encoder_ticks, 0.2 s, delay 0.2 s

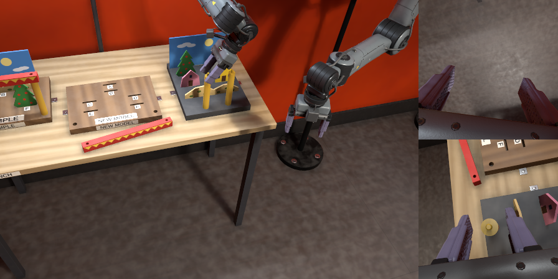R joints -10 65 -48 126 -54 -88 4, 197 -392 1002, 25 -52 -82, -91 -42 0, 50. L joints 9 -7 -41 85 2 -96 39, 388 -53 990, 0 0 -100, 0 100 0, 94. Torso joints 676. Base. Camera 1276 -285 1847, -67 -5 -74, -14 99 6
1935,2789,1501,3484,1432,1051,2094,50,2147,1966,1586,3012,2067,956,2497,94,676,0,0,2048

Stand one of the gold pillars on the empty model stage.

2085,2788,1326,3439,1397,1076,2192,50,2146,1966,1586,3012,2067,956,2497,94,676,0,0,2048
